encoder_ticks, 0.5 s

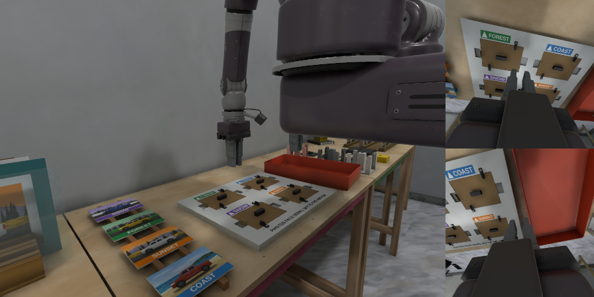R joints 14 32 28 114 -3 6 -11, 350 -262 130, -1 0 -100, 0 -100 0, 16. L joints -31 51 13 95 -1 21 31, 417 -21 116, 0 0 -100, 0 -100 0, 15. Torso joints 766. Base. Camera -60 475 300, 71 -67 -20, -69 -72 -3
2206,2417,2368,3349,2017,2114,1922,16,1700,2627,2193,3129,2041,2292,2404,15,766,0,0,2048

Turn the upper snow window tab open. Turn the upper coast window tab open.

2065,2611,2312,3115,2055,2204,2025,15,1657,2610,2280,3228,2061,2126,2421,15,766,0,0,2048
